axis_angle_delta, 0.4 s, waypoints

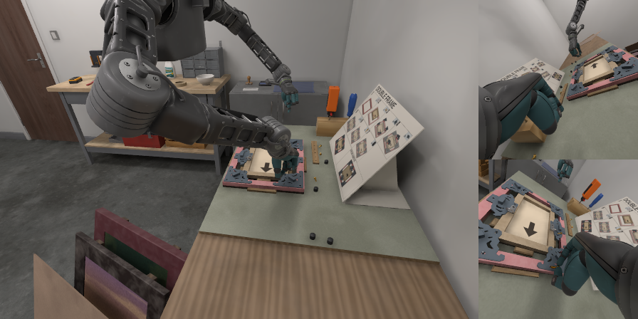R 383 -186 920, 3 -2 -100, 36 93 -1, 0, tips 17 35 106, 19 54 108, 7 44 67, -10 41 60. L 386 324 957, 15 -37 -92, -36 85 -40, 0, tips 21 -44 80, 17 -48 125, 6 -44 75, -10 -40 66. Base. Camera 402 -859 1392, -20 83 -52, 98 20 -5

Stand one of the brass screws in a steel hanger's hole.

right position: 0.9 9.5 0.7; rotation: -0.40 -0.86 -0.30 28.7; thumb: 0.1 0.4 -0.2; index: 0.0 -0.3 -0.1; middle: 0.0 0.0 0.0; ring: 0.0 0.0 0.0
left position: 0.0 0.1 -0.1; rotation: 0.88 -0.35 0.31 0.2; thumb: 0.0 -0.1 0.0; index: 0.0 0.1 0.0; middle: 0.0 0.0 0.1; ring: 0.1 0.0 0.1
base: 0.0 0.0 0.0
